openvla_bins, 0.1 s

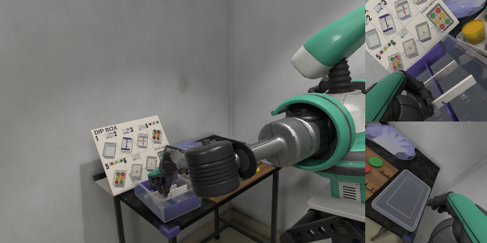R 577 2 1276, 5 97 25, -66 -16 74, 96, tips 15 -12 123, 21 106 124, 4 106 125, -13 107 122, -28 104 102. L -67 269 961, 3 96 28, 55 22 -81, 0, tips 15 -41 124, 24 -55 125, 7 -54 125, -10 -43 56, -22 -42 50. Base. Camera 1341, -5 -97 -24

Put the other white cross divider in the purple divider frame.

128 128 128 128 128 128 255 128 128 128 128 128 128 128 128 128 128 128 128 128 128 128 128 131 129 128 128 128 1 128 128 128 128 128 128 128 128 128 128 128 128 128 128 128 128 128 128
